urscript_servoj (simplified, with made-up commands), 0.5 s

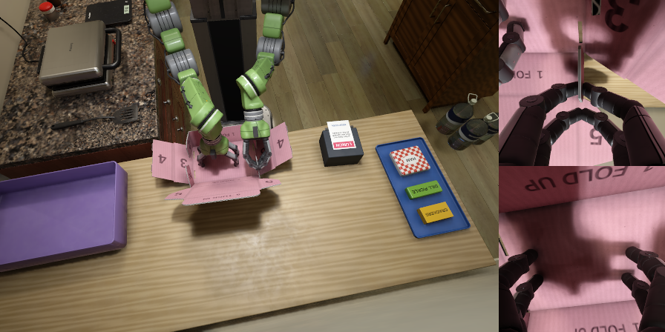R joints -21 9 45 56 125 142 57, 532 -25 17, 1 0 -100, 3 100 0, 105, tips 18 -61 147, 18 61 146, -18 60 147, -18 -60 147. L joints -16 -17 46 91 139 92 79, 591 113 84, 70 3 -71, -5 100 0, 0, tips 18 5 145, 18 -7 146, -18 -4 145, -18 5 145. Torso joints 707. Base. Camera 987 109 897, -43 -3 -90, 3 100 -4
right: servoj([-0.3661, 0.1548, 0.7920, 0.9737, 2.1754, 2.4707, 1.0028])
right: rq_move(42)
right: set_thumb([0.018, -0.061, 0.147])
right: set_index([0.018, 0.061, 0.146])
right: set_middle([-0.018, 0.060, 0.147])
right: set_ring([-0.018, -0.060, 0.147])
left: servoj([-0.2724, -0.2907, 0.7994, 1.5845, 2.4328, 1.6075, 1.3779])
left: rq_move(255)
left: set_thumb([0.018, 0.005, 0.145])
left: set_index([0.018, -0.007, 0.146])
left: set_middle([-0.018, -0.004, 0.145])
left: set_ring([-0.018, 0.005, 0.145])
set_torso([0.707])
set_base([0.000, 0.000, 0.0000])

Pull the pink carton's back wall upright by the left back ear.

right: servoj([-0.3687, 0.1657, 0.7627, 0.9632, 2.1790, 2.4458, 1.0228])
right: rq_move(72)
right: set_thumb([0.018, -0.060, 0.147])
right: set_index([0.018, 0.054, 0.149])
right: set_middle([-0.018, 0.057, 0.147])
right: set_ring([-0.018, -0.059, 0.147])
left: servoj([-0.2926, -0.4070, 0.7459, 1.6957, 2.4495, 1.4838, 1.4630])
left: set_thumb([0.018, -0.026, 0.123])
left: set_index([0.018, 0.036, 0.111])
left: set_middle([-0.018, 0.037, 0.111])
left: set_ring([-0.018, -0.036, 0.111])
set_torso([0.706])
set_base([0.000, 0.000, 0.0003])
